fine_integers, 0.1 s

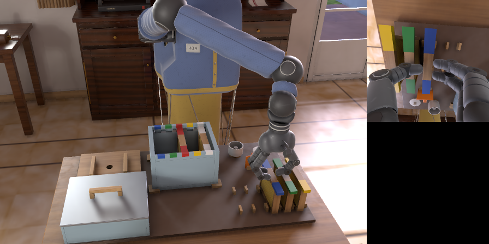R 921 102 118, 0 1 -100, 1 -100 -1, 21, tips 0 -22 159, 15 21 160, -15 21 160. Base. Camera 1803 -281 893, -84 9 -53, 11 99 -1
92069,10173,11845,-31352,-221,-28,2066,0,-2235,15853,1517,2070,16035,-1517,2093,16025,0,0,0

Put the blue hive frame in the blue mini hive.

91987,10132,11536,-31362,-220,-65,2090,0,-2206,15867,1517,2055,16025,-1517,2051,16012,-4,-5,1
